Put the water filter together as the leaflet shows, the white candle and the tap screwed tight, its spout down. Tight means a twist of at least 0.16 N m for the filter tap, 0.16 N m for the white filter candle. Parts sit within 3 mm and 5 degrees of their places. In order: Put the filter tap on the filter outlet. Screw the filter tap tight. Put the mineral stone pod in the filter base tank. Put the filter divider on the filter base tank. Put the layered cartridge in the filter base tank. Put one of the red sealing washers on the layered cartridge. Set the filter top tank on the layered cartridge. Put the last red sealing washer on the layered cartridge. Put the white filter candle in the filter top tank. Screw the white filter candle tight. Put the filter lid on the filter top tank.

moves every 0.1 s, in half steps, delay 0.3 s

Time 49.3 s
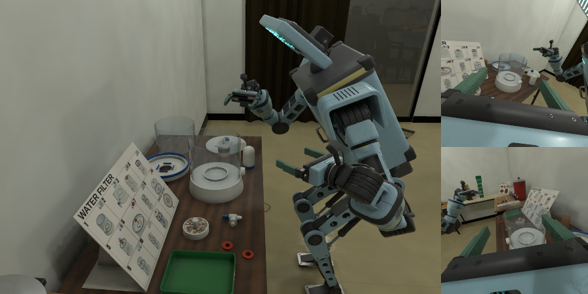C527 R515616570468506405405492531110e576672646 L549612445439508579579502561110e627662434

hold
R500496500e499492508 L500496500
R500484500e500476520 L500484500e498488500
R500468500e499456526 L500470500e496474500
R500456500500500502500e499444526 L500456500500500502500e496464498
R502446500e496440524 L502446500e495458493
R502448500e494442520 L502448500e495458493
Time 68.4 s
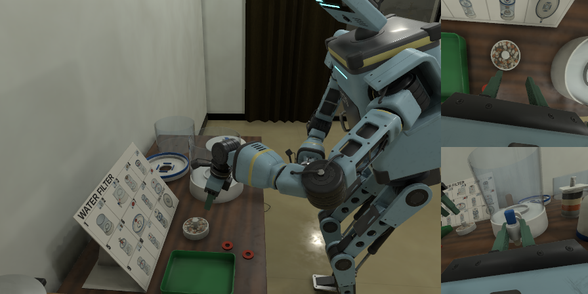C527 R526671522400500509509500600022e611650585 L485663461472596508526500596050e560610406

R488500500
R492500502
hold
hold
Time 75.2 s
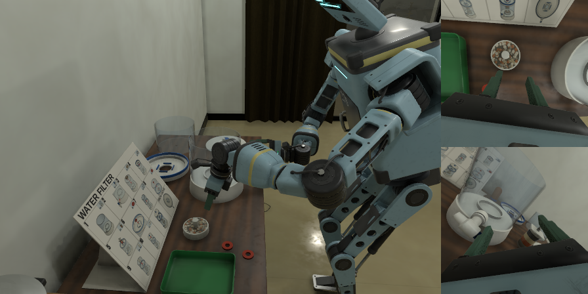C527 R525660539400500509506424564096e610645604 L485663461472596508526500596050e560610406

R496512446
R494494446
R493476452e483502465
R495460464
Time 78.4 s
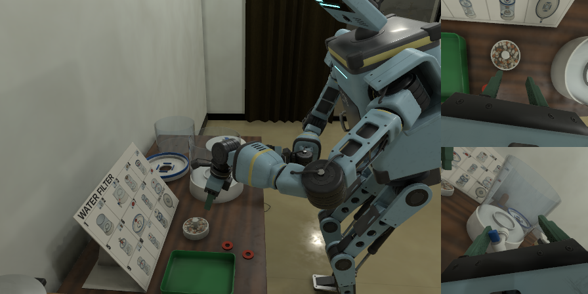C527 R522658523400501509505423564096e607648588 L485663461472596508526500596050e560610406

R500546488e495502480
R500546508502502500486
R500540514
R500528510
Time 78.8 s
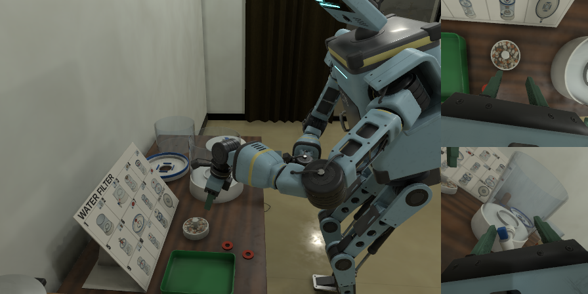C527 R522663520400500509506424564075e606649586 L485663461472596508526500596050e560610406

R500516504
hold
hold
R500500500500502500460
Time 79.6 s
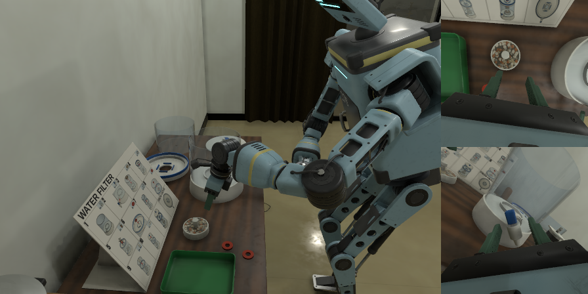C527 R522671522401500511507423563050e607649584 L485663461472596508526500596050e560610406

hold
R500500500494500500500
R500500500464500503500
R500500500430500506500
R500500500412500507500
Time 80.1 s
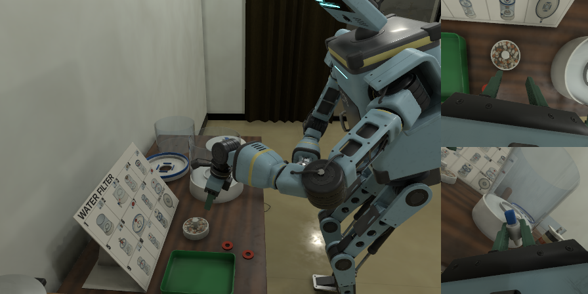C527 R522671522401500511507423563023e607649584 L485663461472596508526500596050e560610406

R500500500414500509500
R500500500434500506500e502502498
R500502500456500503500
R500502500466500503500
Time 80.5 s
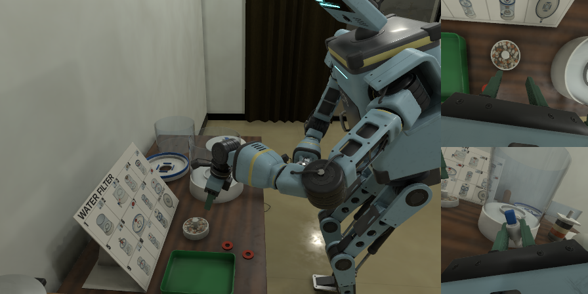C527 R522671523401500510509457590023e609650584 L485663461472596508526500596050e560610406

R500502498468500503500
R500500498468500503500
R500500498470500503500
R500500498480500501500
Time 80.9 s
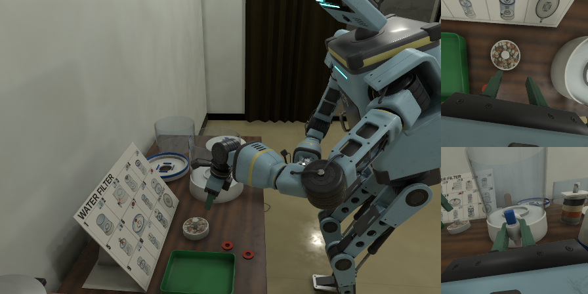C527 R522671523401500510510491599023e609650584 L485663461472596508526500596050e560610406

hold
hold
R500502498496500500525
hold
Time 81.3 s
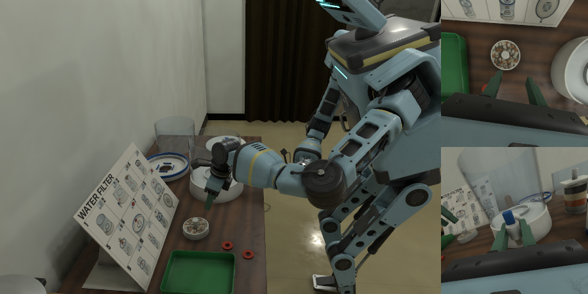C527 R522671523401500510510512599025e610650583 L485663461472596508526500596050e560610406

hold
hold
hold
hold
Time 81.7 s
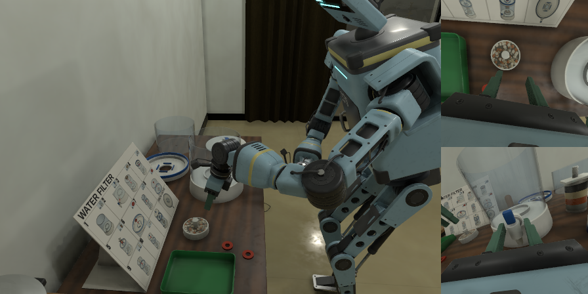C527 R522671522401500510510513599046e610650583 L485663461472596508526500596050e560610406

R510472500 L496500498498494500500
R520444499 L490500496498486500500
R524422501498500496500 L486500496500482500500
R522410503498502494506e508500516 L484500494500480500500
R508404510498504486500e498498508 L486500494500482500500
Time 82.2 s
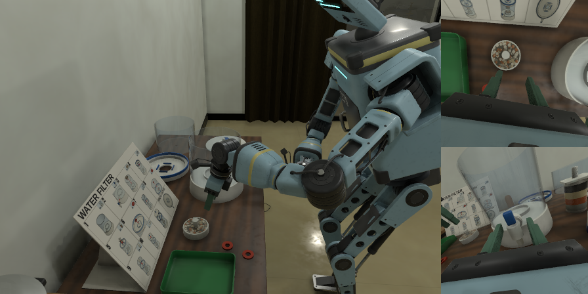C527 R523669522401500510510514598050e611650584 L485663460471596507525500597050e560610406

R492404516497506476508e488498494 L490500496500486500500
R481404519495506470500e475496479 L494498496500492500500
R477406521495506470506
R473416525497508470500 L498500500
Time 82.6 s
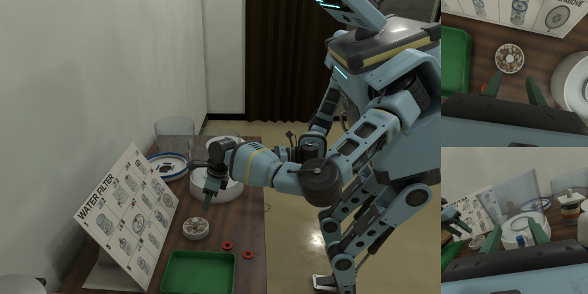C527 R527650523401507512512515598056e613650587 L482663459471596503511500599050e558610409

R467426531497508468506
R457444539497506468500
R448462548495506468506
R438482558495508468500
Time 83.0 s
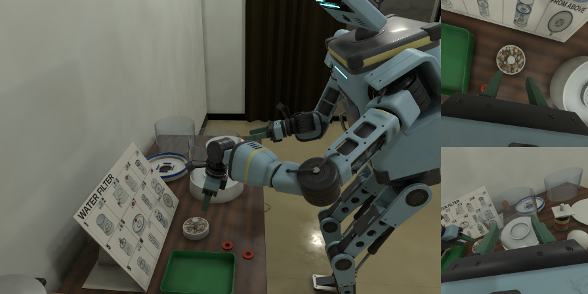C527 R522631528406529516520515597068e606649581 L481663459471596502508500600050e558610409

R430496566497508468505
R424504570497508468500
R424506572495508468506
R426506572495508468500
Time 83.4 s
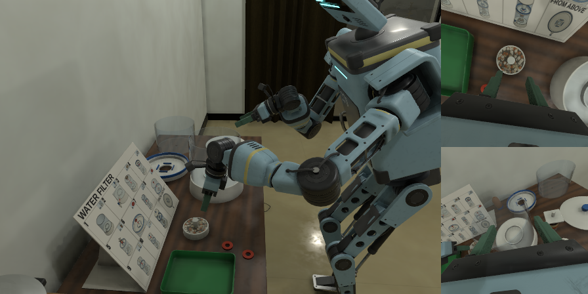C527 R513622536415549518527513595080e593644575 L481663459471596502508500600050e558610410

R426506570497508468506
R428506570497508468500
R430504568497508470503
R442502556497506476500
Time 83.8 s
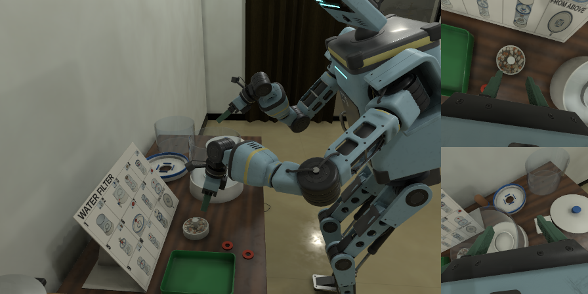C527 R495623553433571520536507593091e579635576 L481663459471596502508500600050e558610410

R457502543497504482500
R475502523e482476497
R492500508500502498500
hold
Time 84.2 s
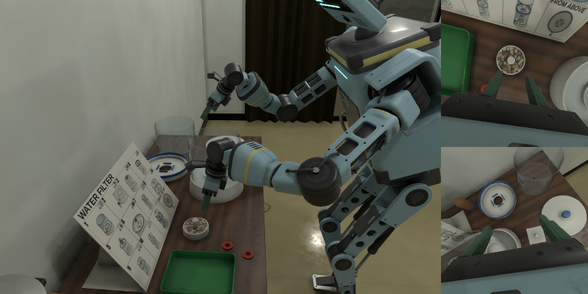C527 R481624567451585521541501591100e566622578 L481663459471596502508500600050e558610410

hold
hold
B502497503
B505492508
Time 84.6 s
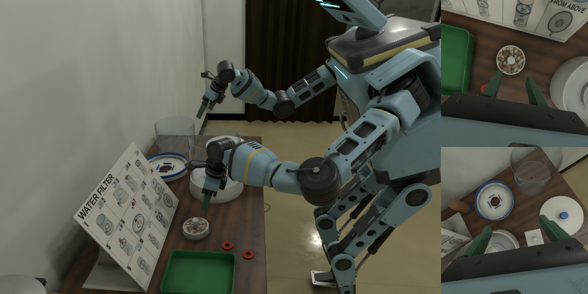C527 R478624570455587521543500590100e564619577 L481663459471596502508500600050e558610410

L500500502 B508487513
R498502504 B511482518
B514477523
B516472527
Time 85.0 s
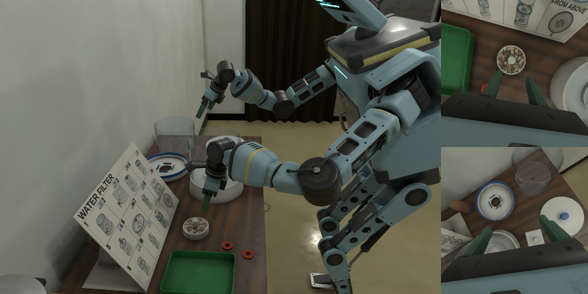C527 R477624569455587521542500591100e562619578 L481663458471596502507500600050e558610410

B518469530
B520467533
B522466535
B522465536
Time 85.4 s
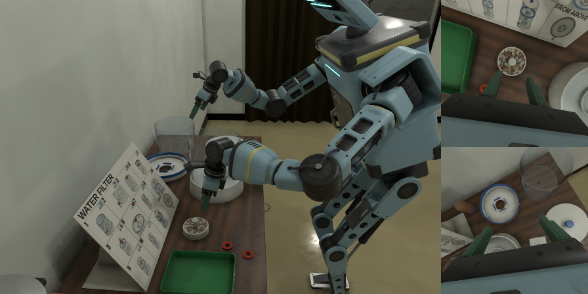C527 R468624569454587518536500593100e553619583 L480663458471596500500500600050e560610415

B522464536
B521465536
B521467534
B519469531
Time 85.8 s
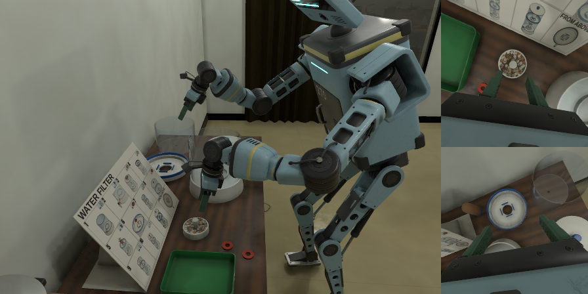C527 R457624567452587513527500596100e538619589 L478663458471596498491500600050e562610423

B517472528
B515476525
B512481520
B508485515
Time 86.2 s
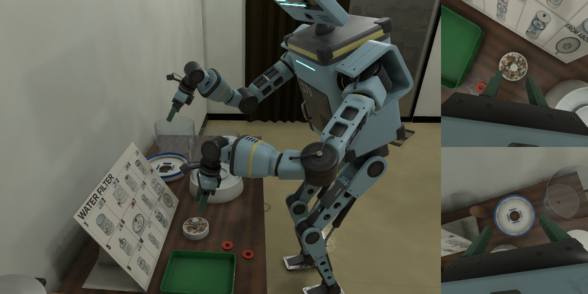C527 R442624563451587508516500599100e523619594 L476663457471596494480500598050e564610431

B505490509
B502496504
hold
hold
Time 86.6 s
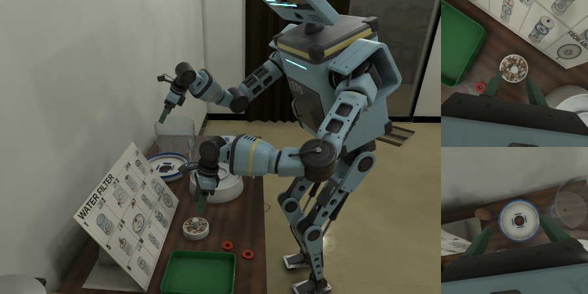C527 R434624560451587505510500600100e513619596 L475663456472596492474500596050e564610436

R503530499 L500516500
R506564502 L497532503
R507592503 L499538504
R509602499 L499530502
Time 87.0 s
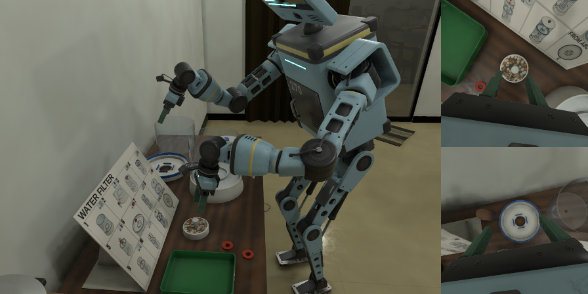C527 R434624559451587504509500600100e512619596 L475663456472596492473500596050e564610436

R511610500e540544512 L500518500
R510612502e539540509
R506610502e533532509
R501604503 L500500500
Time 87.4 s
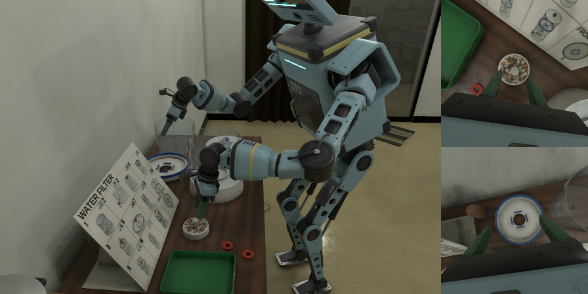C527 R435642559451587504509500600100e518627599 L475669456472596492473500596050e564613438

R491586501
R482562501
R486532503
R496510500
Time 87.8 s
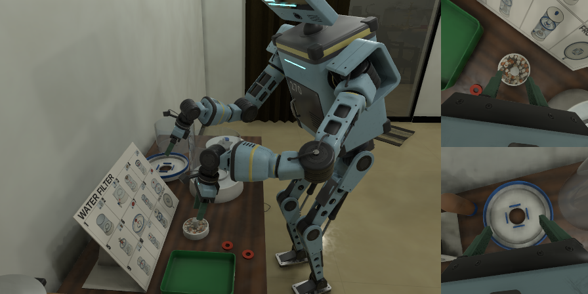C527 R437663560451587505509500600100e525634601 L475670456472596492473500596050e564613438

R500500500
hold
L498504499
L493522497
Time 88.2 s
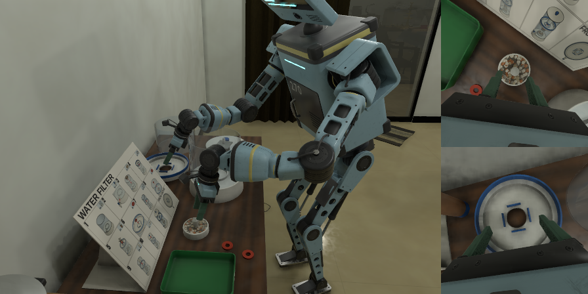C527 R434674560451587504509500600100e525634601 L475670456472596492473500596050e564613438

L489540496
L486550497
L486546497
L492528499
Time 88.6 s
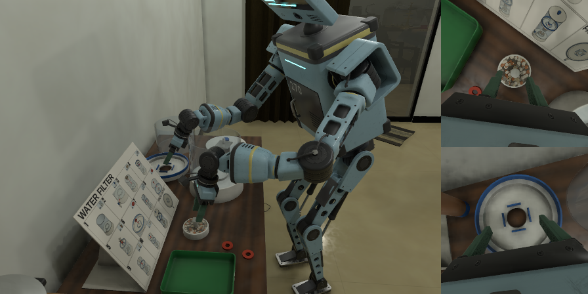C527 R434674560450587504509500600100e525634601 L474673456472596492473500596050e564613439

L497510497
hold
L500500500500500500460
L501500503500500500460
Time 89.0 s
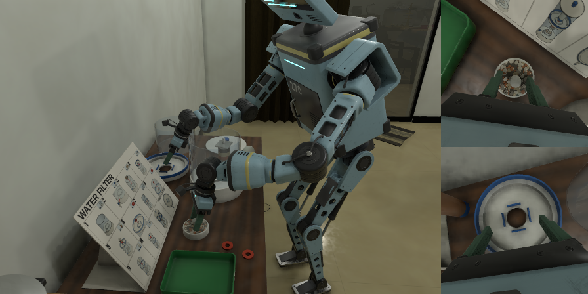C527 R434674560451587504509500600100e525634601 L471681455472596492473500596050e562616443

L500500500500500500460
hold
L501500498
hold
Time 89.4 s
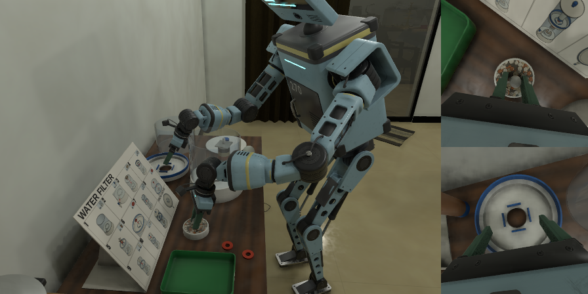C527 R434674560450587504509500600100e525634601 L471681455472596492473500596027e562616443

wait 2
L501472503500504500500
L501440509500510500500
L502414522500514500500
L507406535501516498500
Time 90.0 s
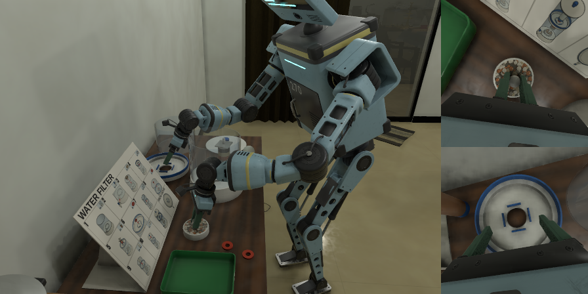C527 R434674560451587504509500600100e525634601 L471681455472596492473500596021e562616443

L508400544501516498500
L509398547500516500500
L510400549500518500500
L510400549501518498500
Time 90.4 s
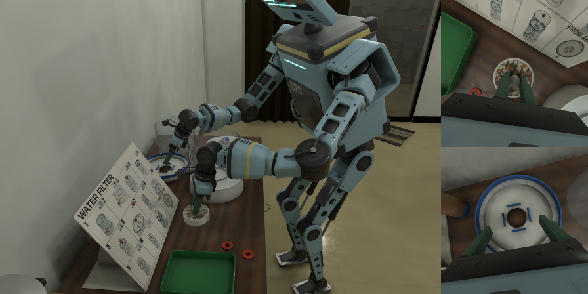C527 R434674560450587504509500600100e525634601 L472665460472596495482500598021e562611439

L508400549503518499500
L508400549502518501500
L510400549500518500500
L510402549501518498500
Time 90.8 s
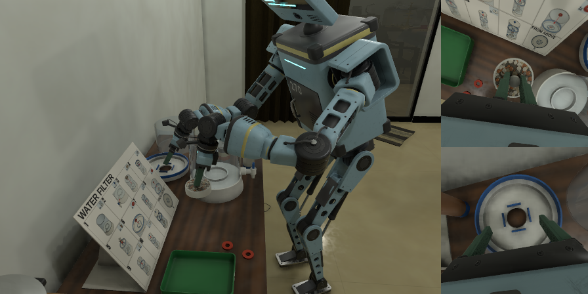C527 R434674560450587504509500600100e525634601 L475647468472596498493500600021e559604437

L512412556501518498500
L513424564500516500500
L517444576502516501500
L521462586502518501500e469468522
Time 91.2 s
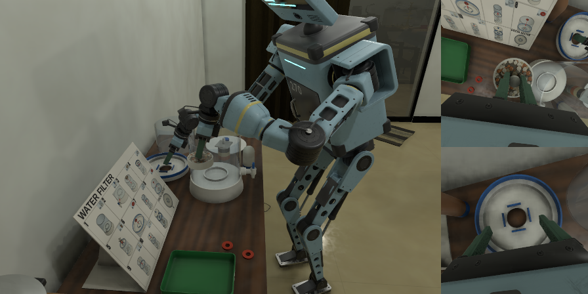C527 R434674560450587504509500600100e525634601 L477623480472596503508500600021e553597438

L524482596500518500500e469474529
L525494603500518500500e466490540
L527512604502518501500
L525526598502516501500
